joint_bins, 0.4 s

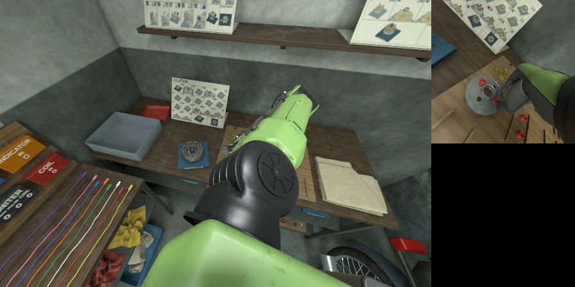R joints -64 75 96 -44 132, 178 -597 64, -3 -5 -100, 39 -92 3, 14, tips 15 27 124, 15 68 125, 7 43 74, -10 40 66. Torso joints 885. Base. Head -66 52. Camera 81 -69 783, 25 -56 -79, -91 -41 0

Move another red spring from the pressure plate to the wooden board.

129 128 128 129 128 38 128 128 128 128 128 128 128 128 128 128 128 128 128 128 128 128 128 128
